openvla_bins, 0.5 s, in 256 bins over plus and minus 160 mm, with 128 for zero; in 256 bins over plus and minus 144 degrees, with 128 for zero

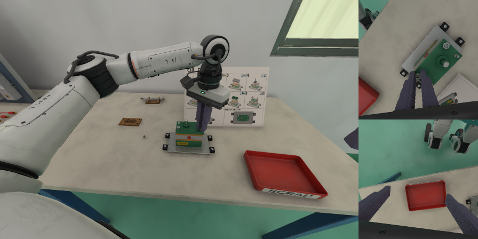R 370 53 185, -1 79 62, -92 -26 31, 128. L 86 28 460, 0 78 62, -71 -44 55, 12. Base. Head 24 38. Camera 429, 0 -78 -62

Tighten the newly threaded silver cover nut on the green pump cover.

128 128 128 128 128 128 255 128 128 128 128 126 126 53 128 128 128 128 128
